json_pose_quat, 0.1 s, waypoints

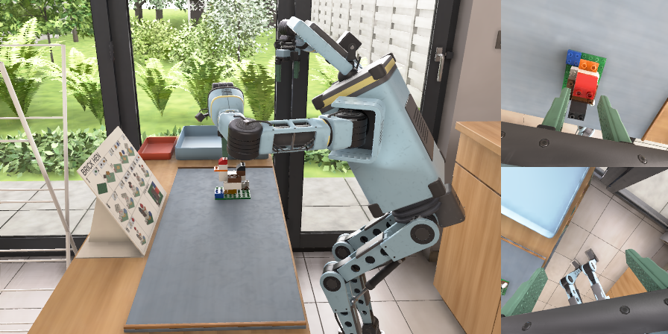R 459 -320 1111, 0 0 -100, -38 -93 0, 110. L 505 232 935, -1 -1 -100, 45 -89 0, 39. Base. Camera -136 1547 1446, 36 -86 -36, -92 -38 0
{"right": {"position": [0.459, -0.320, 1.111], "rotation": [0.000, -0.981, 0.192, 0.002], "gripper": 0.110}, "left": {"position": [0.505, 0.232, 0.935], "rotation": [0.002, 0.973, 0.230, -0.005], "gripper": 0.039}, "base": [0.000, 0.000, 0.000]}

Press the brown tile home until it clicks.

{"right": {"position": [0.459, -0.320, 1.110], "rotation": [0.003, -0.982, 0.188, 0.001]}, "left": {"position": [0.486, 0.224, 0.930], "rotation": [0.005, 0.974, 0.228, -0.003], "gripper": 0.009}}
